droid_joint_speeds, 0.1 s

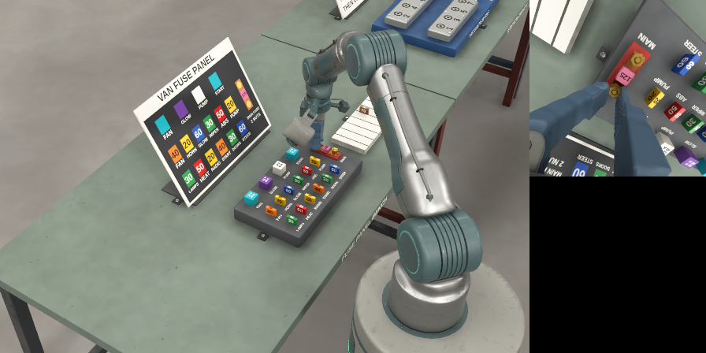R joints 59 56 77 0 47 -59, 373 -572 69, 0 0 -100, 0 100 0, 14. Torso joints 240. Base. Camera 123 967 1346, 18 -72 -67, -97 -25 0

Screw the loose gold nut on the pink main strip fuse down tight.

[0.00, 0.06, -0.15, -0.04, 0.12, 2.28, 0.86, 0.000, 0.000, 0.000, 0.00]
